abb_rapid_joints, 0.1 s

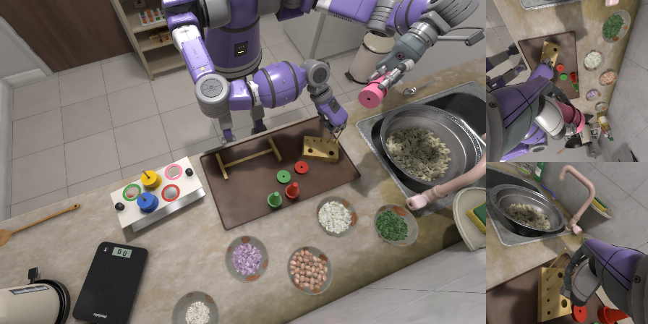R joints 98 4 -87 95 49 -75 63, 458 170 135, 0 0 -100, 86 51 0, 0, tips 18 37 105, 19 53 107, 6 43 72, -10 40 64. L joints 93 50 -37 88 -72 90 -19, 539 165 400, 42 -90 -6, 18 2 98, 32, tips 15 -22 124, 24 -69 125, 6 -70 125, -10 -43 56. Torso joints 494. Base. Camera 814 -256 855, -42 13 -90, 34 94 -2
T_ROB_R: MoveAbsJ [98.4,3.8,-86.9,94.6,49.0,-74.7,63.1], vmax, fine, tool0;
T_ROB_R: g_MoveTo 0.0;
T_ROB_R: Set_thumb [18.1,36.6,105.4];
T_ROB_R: Set_index [19.4,53.1,107.1];
T_ROB_R: Set_middle [6.3,43.4,71.6];
T_ROB_R: Set_ring [-10.0,40.3,63.5];
T_ROB_L: MoveAbsJ [93.0,49.9,-37.3,88.2,-71.6,89.7,-18.8], vmax, fine, tool0;
T_ROB_L: g_MoveTo 31.9;
T_ROB_L: Set_thumb [14.9,-22.3,123.8];
T_ROB_L: Set_index [24.2,-68.6,124.9];
T_ROB_L: Set_middle [5.5,-69.6,124.9];
T_ROB_L: Set_ring [-9.9,-43.2,55.9];
Set_torso [494.0];
Set_base [0.0,0.0,0.0];

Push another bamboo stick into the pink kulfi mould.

T_ROB_R: Set_thumb [18.5,40.7,104.5];
T_ROB_R: Set_index [20.0,50.1,106.1];
T_ROB_R: Set_middle [6.3,43.4,68.6];
T_ROB_R: Set_ring [-10.0,40.3,60.5];
T_ROB_L: g_MoveTo 16.6;
T_ROB_L: Set_thumb [19.6,-62.9,107.8];
T_ROB_L: Set_index [21.5,-50.1,118.7];
T_ROB_L: Set_middle [5.1,-49.2,116.3];
Set_base [0.1,-0.2,0.0];
